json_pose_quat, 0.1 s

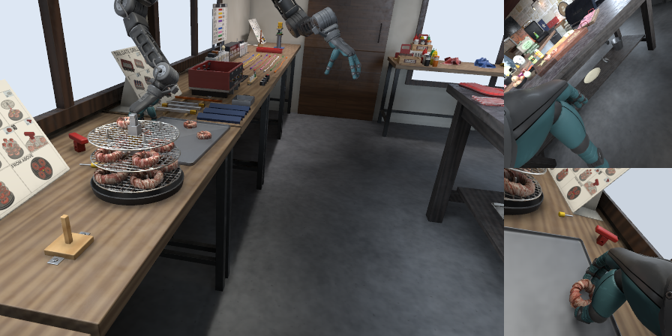R 27 -514 896, 0 1 -100, -43 -90 -1, 46, tips 15 16 124, 24 77 125, 7 76 125, -10 40 61. L 562 46 1103, 0 0 -100, -100 0 0, 96, tips 15 12 123, 21 -106 124, 4 -106 125, -13 -107 122. Base. Camera 1031 -1449 1368, -45 79 -42, 86 52 5
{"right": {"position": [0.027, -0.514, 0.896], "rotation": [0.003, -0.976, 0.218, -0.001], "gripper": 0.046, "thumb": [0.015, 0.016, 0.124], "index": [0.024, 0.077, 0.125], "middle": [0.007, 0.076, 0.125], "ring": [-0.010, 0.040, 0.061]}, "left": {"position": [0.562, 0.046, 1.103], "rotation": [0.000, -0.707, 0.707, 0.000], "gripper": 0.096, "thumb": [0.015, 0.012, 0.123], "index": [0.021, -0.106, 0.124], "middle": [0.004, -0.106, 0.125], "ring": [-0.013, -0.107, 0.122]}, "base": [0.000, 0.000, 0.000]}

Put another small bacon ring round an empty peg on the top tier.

{"right": {"position": [0.037, -0.524, 0.937], "rotation": [0.003, -0.975, 0.222, 0.003], "gripper": 0.030, "thumb": [0.016, 0.029, 0.122], "index": [0.022, 0.069, 0.124], "middle": [0.006, 0.069, 0.124], "ring": [-0.010, 0.040, 0.059]}, "left": {"position": [0.562, 0.044, 1.103]}}
